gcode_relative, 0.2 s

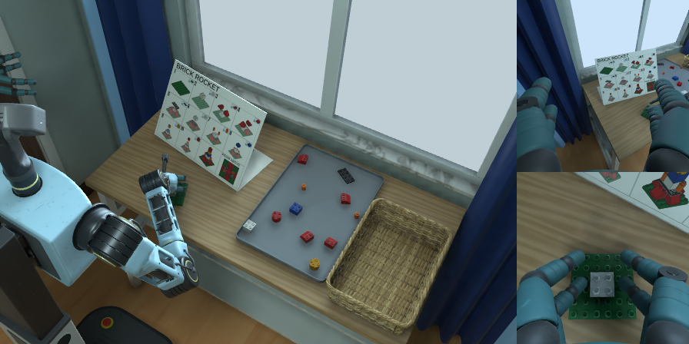R 489 -16 47, 58 26 -77, 42 -91 0, 39, tips 19 -28 131, 19 27 131, -19 27 131, -19 -28 131. L 347 341 461, 87 -40 -27, -43 -90 -6, 112, tips 19 66 131, 19 -66 131, -19 -66 131, -19 66 131. Base. Camera -340 -867 1467, 55 34 -76, 52 -85 0

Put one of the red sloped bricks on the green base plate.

T1 G91 G1 X0.2 Y0.5 Z-4.0 A0.0 B0.0 C0.0 S39.5
